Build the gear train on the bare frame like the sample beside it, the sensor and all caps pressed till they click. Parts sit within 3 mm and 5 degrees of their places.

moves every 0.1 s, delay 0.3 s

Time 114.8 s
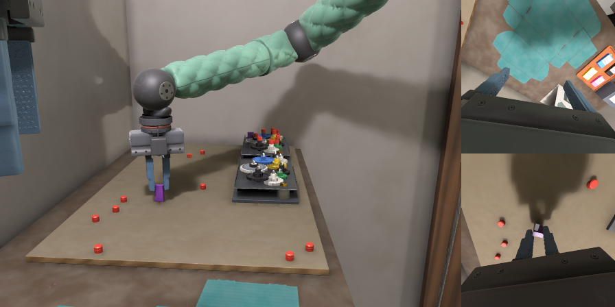C515 R460577461500600500596500529020e550496547 L464519318500600500536500407110e549466224

R520486512500504500500
R515492509500503500500
R513494509500502500500e496473505
R514495509500502499500e489461504
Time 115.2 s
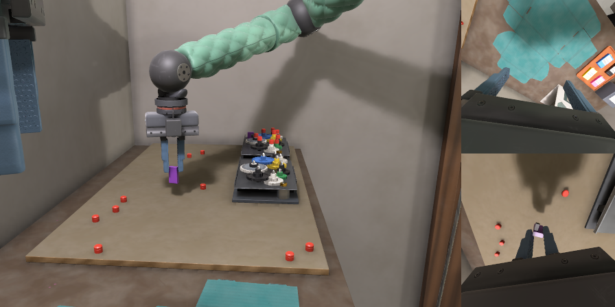C515 R469569466499600500597501523020e552476555 L464519318500600500536500407110e549466224

R514493509500502500500e481446501
R514492509500502500500e475438496
R516492509500502500500e474439490
R519492512500503500500e480444489
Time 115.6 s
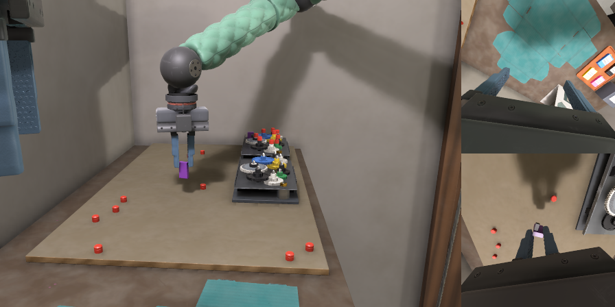C515 R473568469500600500598500520020e547455556 L464519318500600500536499407110e549466224

R522493513500503500500e489458491
R523494514500503500500e495469493
R525494515500504500500
R533493521500505500500
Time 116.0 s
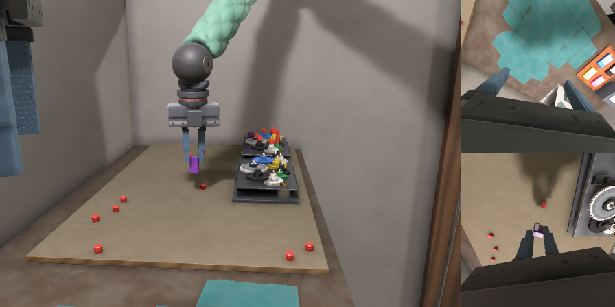C515 R480565474499600500599501516020e536425550 L464519318500600500536500407110e549466224

R543493526500507500500
R544494528500507500500
R542496526500507499500
R536501522500507499500
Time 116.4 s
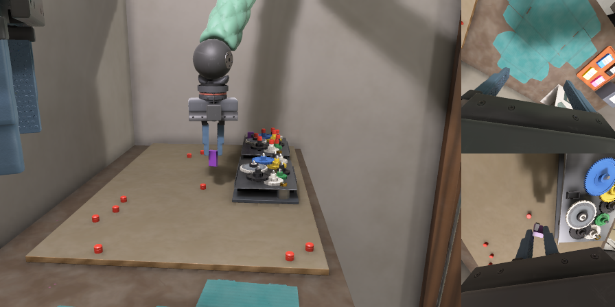C515 R493563483499600500600501509020e536406546 L464519318500600500536500407110e549466224

R528505518501508500500
R517507510501507500500
R509507505500505500500
R503504501
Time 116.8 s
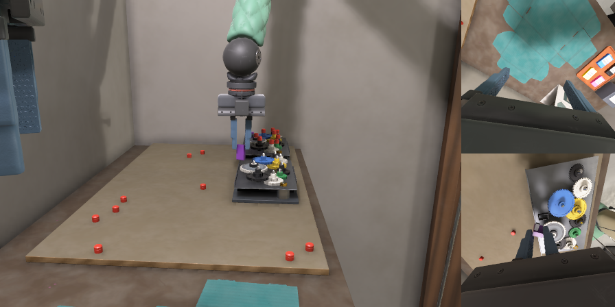C515 R507564492499600500600501498020e539398544 L464519318500600500536500407110e549466224

hold
R502498499501500500500
R502498499
hold
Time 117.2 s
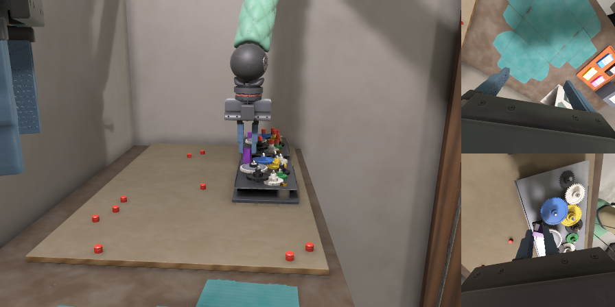C515 R509566494499600500600501493020e540400546 L464519318500600500536499407110e549466224

hold
R502500499
R501501499
R501503499
